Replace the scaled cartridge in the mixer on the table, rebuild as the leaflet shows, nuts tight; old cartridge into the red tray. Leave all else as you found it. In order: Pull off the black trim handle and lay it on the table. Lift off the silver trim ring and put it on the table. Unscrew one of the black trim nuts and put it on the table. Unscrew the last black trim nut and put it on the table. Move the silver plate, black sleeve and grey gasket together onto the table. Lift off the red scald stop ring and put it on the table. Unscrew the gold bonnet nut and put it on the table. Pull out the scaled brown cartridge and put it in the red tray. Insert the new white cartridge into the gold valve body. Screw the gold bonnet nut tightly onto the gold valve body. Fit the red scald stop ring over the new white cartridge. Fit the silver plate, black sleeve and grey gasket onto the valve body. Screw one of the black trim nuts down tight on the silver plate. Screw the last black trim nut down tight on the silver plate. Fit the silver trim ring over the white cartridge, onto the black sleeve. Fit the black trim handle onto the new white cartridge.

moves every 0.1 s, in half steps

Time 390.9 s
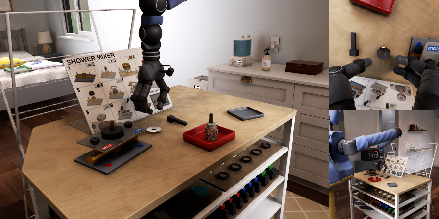C519 R487584487499600498443498418053t500460667i515535662m485535661e571455536

Rt500508498i500496497m500496497
Rt500497504i500499499m500500499
Rt500499499i500499498
R498504500t500502494i500500499m500500499
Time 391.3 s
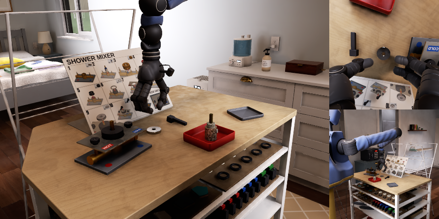C519 R487584487499600498443498418050t500462665i515534660m485534660e571455536

Rt500507495i500496498m500495499
Rt500501495i500500499m500501500
R496504500m500501501
R496506500t500497498i500503501
